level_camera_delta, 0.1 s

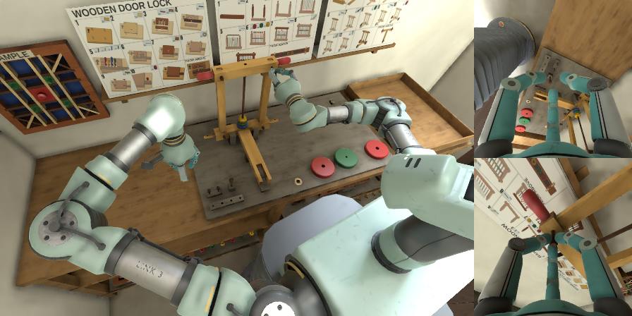R 153 553 759, -31 0 95, -87 41 -28, 8, tips 0 -11 146, 11 6 146, -12 6 146. L -150 614 375, 0 100 0, -96 0 28, 28, tips 0 22 146, 19 -11 146, -19 -11 146. Base. Camera 1780, 1 83 56, 100 -2 0

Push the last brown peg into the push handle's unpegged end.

R497500507500500500492t500509495i488493492m512494493 L500500500500500500499t500500500i500500500m500500500 B500500500
